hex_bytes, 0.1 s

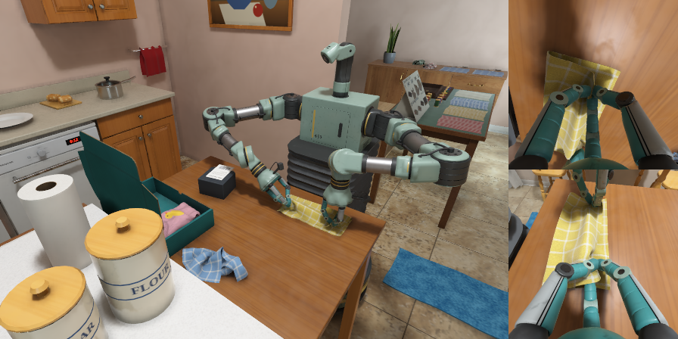R 121 667 919, 67 58 -46, -72 37 -59, 0, tips 0 2 143, 0 10 148, -10 -2 147. L 271 680 817, 0 100 0, 16 0 -99, 2, tips 0 6 147, 7 -7 147, -9 -7 147. Base. Camera 710, -1 50 87, 100 1 0

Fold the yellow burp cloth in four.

8057FF7EE800800800FFF80071A84B9578CF8A56CD8CC88B80B80780D800800800F7B80092785992775988D6CC75A88D800800800
